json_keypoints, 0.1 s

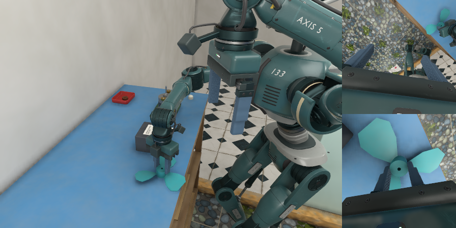R 519 86 33, 1 0 -100, -67 74 -1, 38. L 441 370 415, 0 0 -100, 0 -100 0, 110. Base. Camera 619 746 635, -17 -85 -49, -98 19 1
{"right": {"points": [517.6, 85.9, 153.4, 538.0, 64.0, 33.6, 499.2, 107.1, 33.2]}, "left": {"points": [440.8, 369.9, 535.1, 441.4, 304.9, 415.1, 441.5, 434.9, 415.1]}, "base": [0.0, 0.0, 0.000]}

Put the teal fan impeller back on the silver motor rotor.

{"right": {"points": [517.6, 85.8, 157.4, 534.7, 67.7, 37.6, 502.5, 103.4, 37.3]}, "left": {"points": [440.9, 369.7, 535.3, 441.4, 304.7, 415.3, 441.5, 434.7, 415.3]}, "base": [0.1, 0.0, 0.000]}
